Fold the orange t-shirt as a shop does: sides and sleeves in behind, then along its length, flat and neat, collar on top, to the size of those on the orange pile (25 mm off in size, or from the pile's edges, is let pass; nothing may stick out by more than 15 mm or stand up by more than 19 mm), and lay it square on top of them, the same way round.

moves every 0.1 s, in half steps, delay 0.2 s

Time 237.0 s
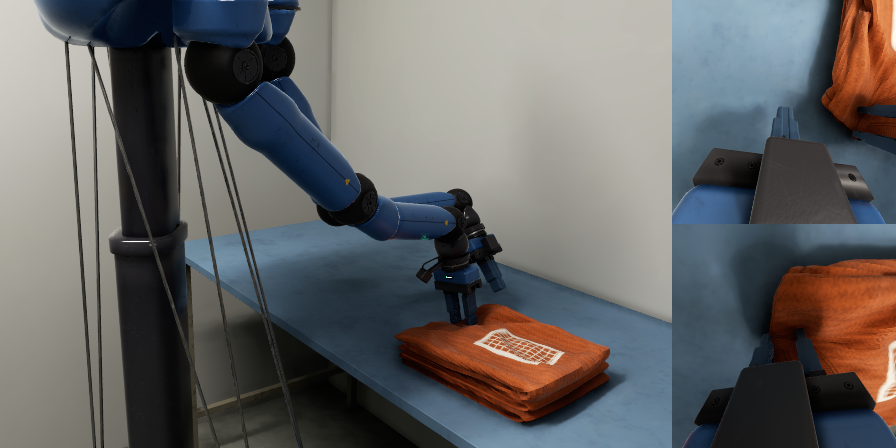C515 R575652604520598495565483426030e509569554 L601642632541579453425500434000e503590629

R502504498500500500497
R502504496
R502504496500500500497
R502506496
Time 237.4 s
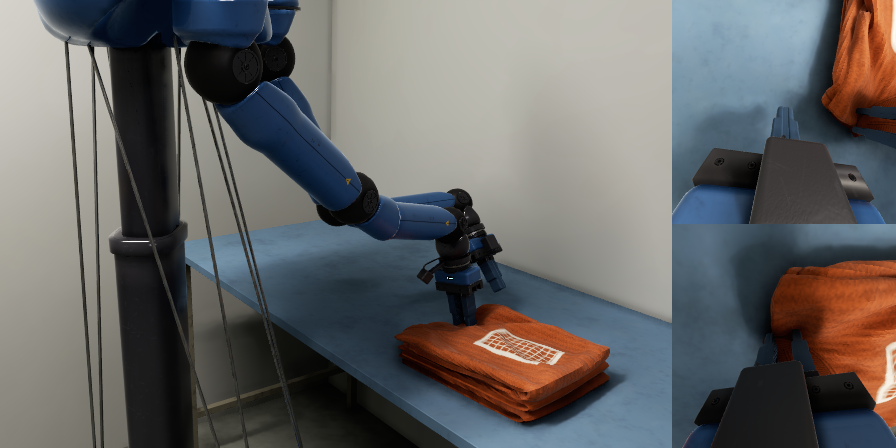C515 R575652603520598496565483426024e509569554 L601642632541579453425500434000e503590629

R504504496500500500496
hold
R502504496498500500497
R502506494
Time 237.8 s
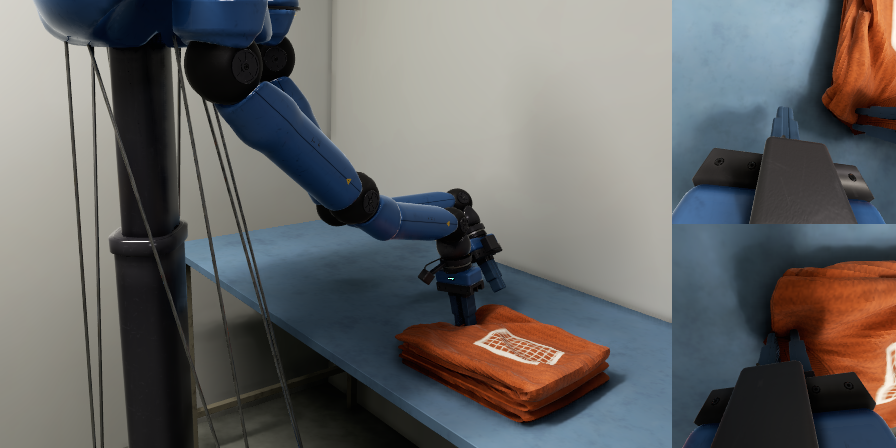C515 R576652603520598496565484426018e509569554 L601642632541579453425500434000e503590629

R502506496500500498496
R502504496
R502504494500500500497
R504506494
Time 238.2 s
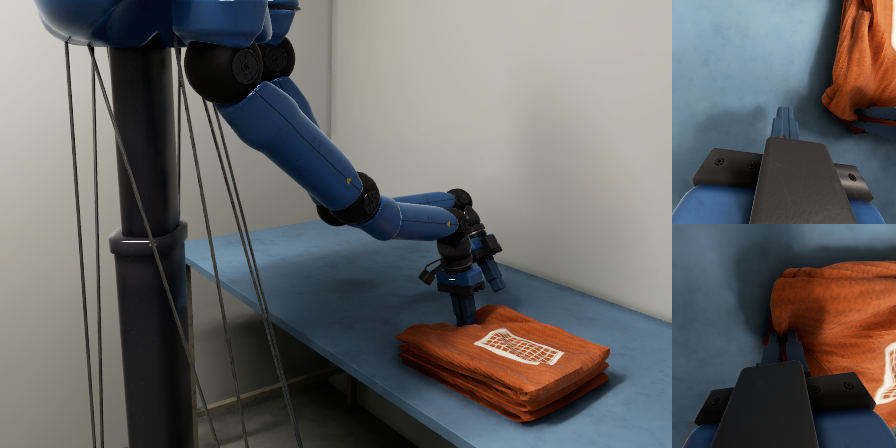C515 R576652603521598495565483426012e509569553 L601642632541579453425500434000e503590629

R504506496500500500497
hold
R502504496
R502506494
